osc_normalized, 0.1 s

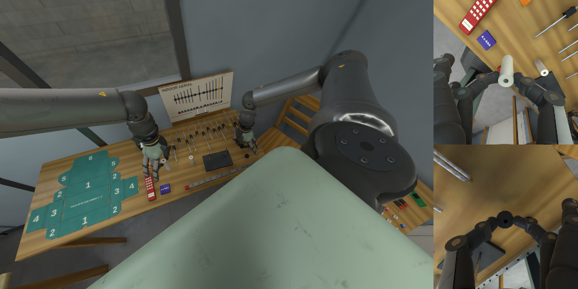R 384 -430 51, -5 -2 -100, -87 -48 5, 20, tips 0 -20 144, 23 84 143, 0 18 146, -23 89 140. L 465 -23 204, -3 4 -100, 50 -87 -5, 16, tips 0 18 144, 23 -78 145, 0 -15 146, -23 -78 145. Base. Camera 111 -44 760, 43 -32 -84, -59 -81 0

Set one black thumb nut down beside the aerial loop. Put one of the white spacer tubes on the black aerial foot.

[0.000, 0.000, 0.000, 0.000, 0.000, 0.000, 0.92, 0.000, 0.000, 0.000, 0.000, 0.000, 0.000, 0.000, 0.000, 0.000, 0.000, 0.000, 0.000, 0.000, 0.000, 0.000, 0.000, 0.000, 0.000, 0.99, 0.000, 0.000, 0.000, 0.000, 0.000, 0.000, 0.000, 0.000, 0.000, 0.000, 0.000, 0.000, 0.000, -0.003, -0.001]
